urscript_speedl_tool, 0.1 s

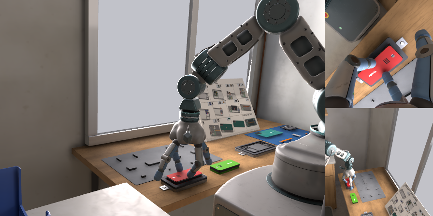R 91 364 818, 0 100 0, -62 0 79, 27, tips 0 -22 158, 106 0 151, 0 24 158, -107 0 151. Camera 1162, 1 21 98, 100 -5 0

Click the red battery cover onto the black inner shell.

speedl(in_tool([0.000, 0.000, 0.027, 0.00, 0.00, 0.00]), a=5)
rq_move(236)
set_thumb([0.000, 0.000, 0.000])
set_index([0.000, 0.000, 0.000])
set_middle([0.000, 0.000, 0.000])
set_ring([0.000, 0.000, 0.000])
